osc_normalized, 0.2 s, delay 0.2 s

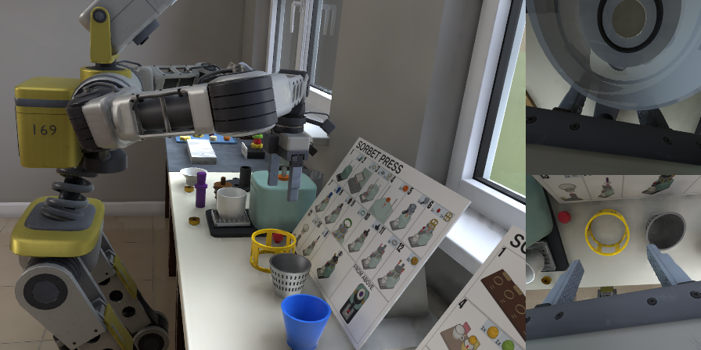R 399 -169 181, 0 0 -100, 18 -98 0, 87. L 522 270 17, 0 0 -100, -34 -94 0, 58. Base. Camera 142 -1063 497, 22 93 -30, 97 -21 8

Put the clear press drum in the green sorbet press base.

[0.000, 0.000, 0.000, 0.000, 0.000, 0.000, -0.58, 0.000, 0.000, 0.000, 0.000, 0.000, 0.000, 0.61, 0.000, 0.000, 0.000]
